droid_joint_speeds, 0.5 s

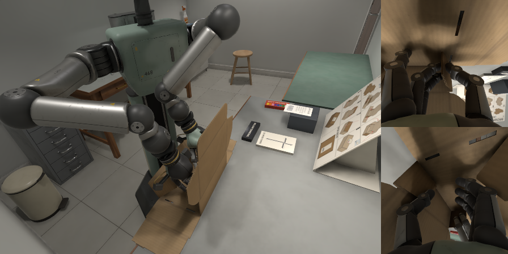R joints 91 44 -101 108 -58 -1 -42, 538 -112 830, 15 34 -93, -95 -22 -24, 41, tips 0 -29 145, 23 30 147, 0 29 147, -23 30 146. L joints 111 -13 -124 110 -74 -5 148, 452 19 815, 39 30 -87, -50 86 7, 0, tips 0 9 141, 23 -72 148, 0 -6 145, -23 2 144. Torso joints 656. Base. Camera 938 -311 1388, -72 38 -58, 51 85 -9

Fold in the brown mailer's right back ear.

[0.28, 0.20, 0.12, 0.17, -0.27, 0.26, 0.20, 0.65, 0.000, -0.002, 0.000, 0.000, 0.000, 0.000, 0.000, 0.000, 0.000, 0.000, 0.000, 0.000, -0.01, -0.01, -0.01, -0.01, 0.00, 0.00, 0.00, 1.00, 0.000, 0.000, 0.000, 0.000, 0.000, 0.000, 0.000, 0.000, 0.000, 0.000, 0.000, 0.000, 0.003, 0.000, 0.000, 0.000]
